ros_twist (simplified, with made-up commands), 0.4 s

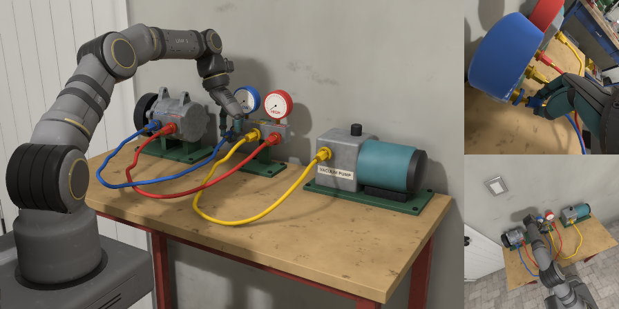R 588 20 103, 10 25 -96, -24 -93 -27, 10, tips 6 27 104, 19 48 106, 6 51 108. Base. Camera -439 -690 513, 77 53 -35, 56 -83 -2

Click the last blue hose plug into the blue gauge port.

twist: {linear: {x: 0.010, y: 0.004, z: 0.002}, angular: {x: 0.00, y: 0.00, z: 0.00}}
gripper: {position: 0.000}
thumb: {thumb_x: 0.008, thumb_y: 0.024, thumb_z: -0.025}
index: {index_x: -0.001, index_y: -0.020, index_z: -0.017}
middle: {middle_x: 0.002, middle_y: -0.013, middle_z: -0.012}
cmd_vel: {linear: {x: 0.000, y: 0.000}, angular: {z: 0.000}}
